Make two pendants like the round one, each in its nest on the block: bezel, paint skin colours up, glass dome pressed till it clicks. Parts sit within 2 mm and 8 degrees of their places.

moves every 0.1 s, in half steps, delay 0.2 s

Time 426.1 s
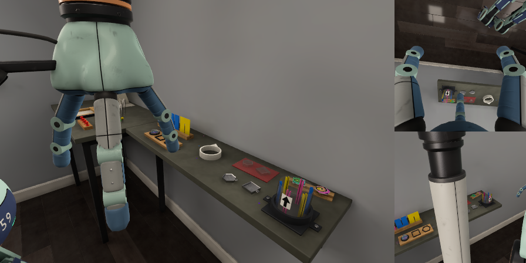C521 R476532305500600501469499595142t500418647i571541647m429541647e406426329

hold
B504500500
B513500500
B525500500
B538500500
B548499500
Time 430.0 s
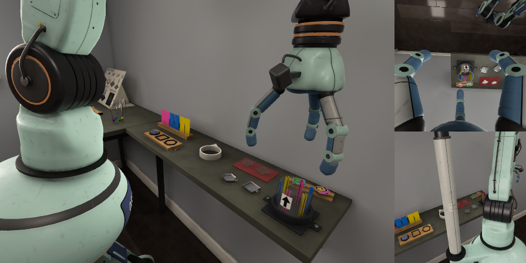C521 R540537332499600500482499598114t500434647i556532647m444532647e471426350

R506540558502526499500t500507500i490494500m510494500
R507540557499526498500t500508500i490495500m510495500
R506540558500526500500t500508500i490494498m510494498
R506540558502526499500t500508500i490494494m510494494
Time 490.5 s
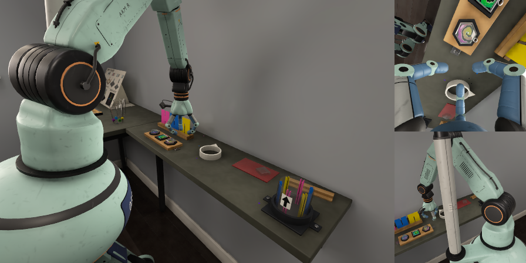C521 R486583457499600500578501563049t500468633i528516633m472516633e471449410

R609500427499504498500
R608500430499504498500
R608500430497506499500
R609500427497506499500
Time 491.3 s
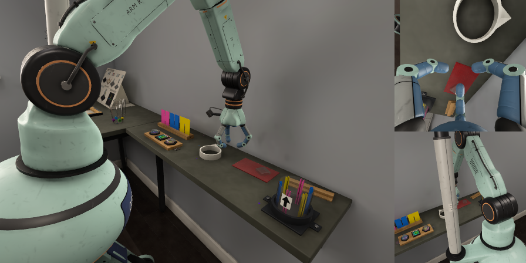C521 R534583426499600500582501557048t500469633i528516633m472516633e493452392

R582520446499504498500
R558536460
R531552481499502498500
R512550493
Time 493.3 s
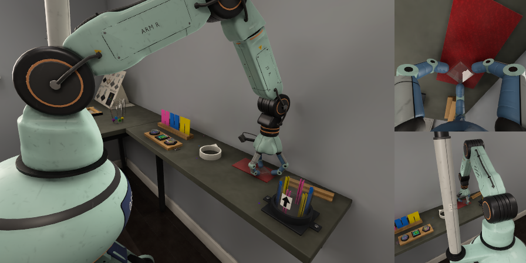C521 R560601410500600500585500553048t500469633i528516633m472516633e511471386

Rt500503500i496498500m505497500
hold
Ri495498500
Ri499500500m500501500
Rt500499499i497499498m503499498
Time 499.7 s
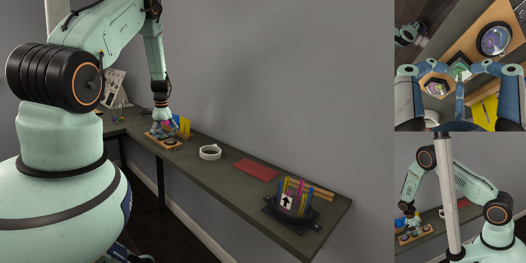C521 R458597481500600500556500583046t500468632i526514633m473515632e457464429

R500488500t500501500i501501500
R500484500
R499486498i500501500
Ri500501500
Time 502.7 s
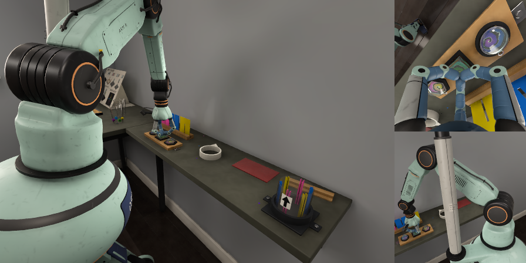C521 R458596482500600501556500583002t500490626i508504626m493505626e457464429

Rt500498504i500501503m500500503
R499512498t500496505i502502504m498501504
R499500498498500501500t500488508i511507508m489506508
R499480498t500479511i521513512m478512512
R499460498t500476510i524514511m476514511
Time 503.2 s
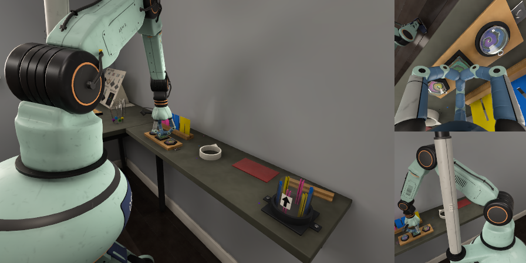C521 R458596482501600501556499583002t500490627i508504627m493504627e456464429

R498444496t500482505i518510506m482510506
R499436494t500492502i509505502m491505502
R498432488t500497500i503502500m497502500
R496432475
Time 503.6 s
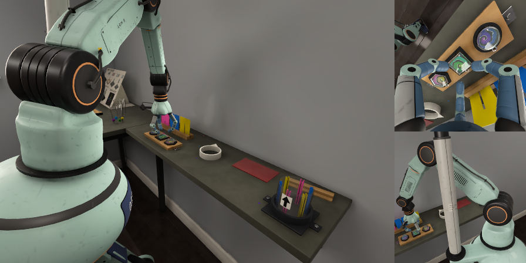C521 R458588481500600500556500583053t500466638i530517639m470517640e456459426

R495432464
R492434455
R492436455
R495440460t500499501
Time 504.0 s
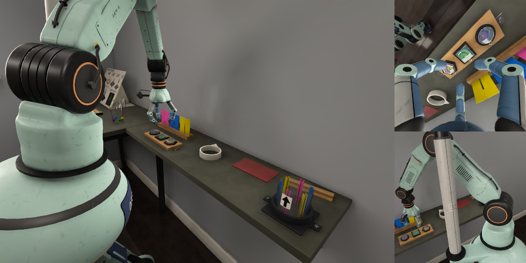C521 R457571475500600501556499583059t500463639i533519640m467519640e454444413

R496454471
R496472484
R499488494
hold
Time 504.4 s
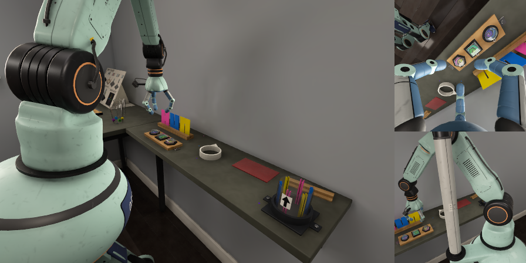C521 R456560467500600501556499583060t500462639i533519640m467519640e453437405

hold
hold
hold
hold
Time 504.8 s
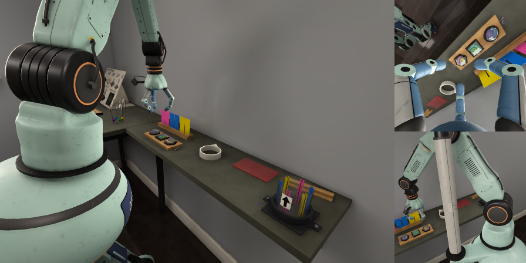C521 R456559466500600500556500583060t500462639i533519640m467519640e453436403

hold
hold
hold
hold
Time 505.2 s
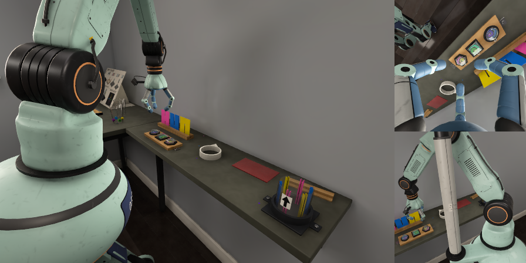C521 R456559467500600500556500583060t500462639i533519640m467519640e453436403

hold
hold
hold
hold
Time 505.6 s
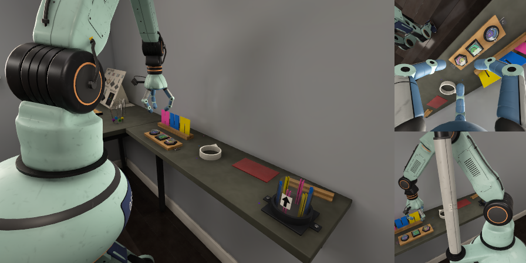C521 R456559467500600500556500583060t500462639i533519640m467519640e453437403

done
